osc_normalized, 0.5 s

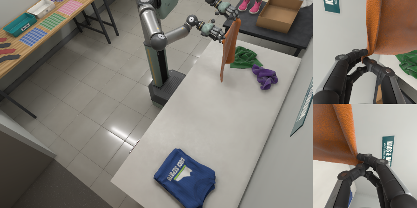R 604 -163 1305, 96 -3 -28, 28 -5 96, 0, tips 0 3 141, 23 -9 142, 0 12 150, -23 -9 141. L 604 76 1297, 92 -13 -37, -36 3 -93, 1, tips 0 4 143, 23 -2 144, 0 -15 149, -23 8 141. Base. Camera 939 -1230 2266, -39 38 -84, 83 54 -14

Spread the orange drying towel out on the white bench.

[0.088, -0.086, 0.159, -0.035, -0.063, -0.088, 1.00, 0.000, -0.066, 0.042, 0.000, 0.046, 0.019, 0.000, 0.043, 0.022, 0.000, 0.036, 0.019, 0.079, -0.092, 0.160, 0.009, 0.000, 0.070, 1.00, 0.000, 0.000, 0.000, 0.000, 0.000, 0.000, 0.000, 0.000, 0.000, 0.000, 0.000, 0.000, 0.000, 0.000, 0.000]
